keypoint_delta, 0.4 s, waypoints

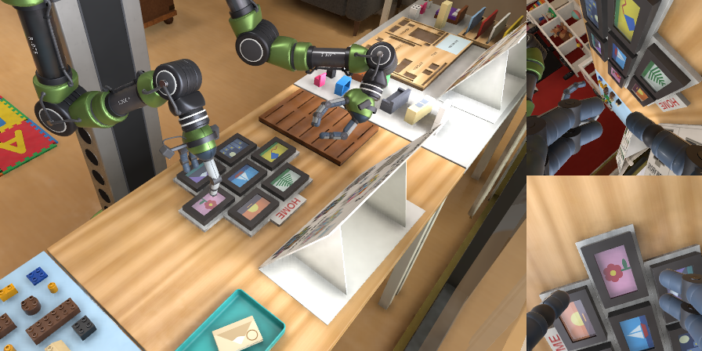R -116 714 700, -2 100 3, -60 -3 80, 78, tips 0 -48 145, 12 47 147, -12 47 147. L 174 706 880, -84 37 -39, 53 72 -46, 19, tips 0 19 145, 12 -18 147, -12 -17 147. Base. Camera 839, 2 71 71, 100 -4 0

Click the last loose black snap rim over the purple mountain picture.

R507484439490499496513500500t500500500i500500500m500500500 L500500500502503498497497502t500500500i500500500m500500500 B500500500
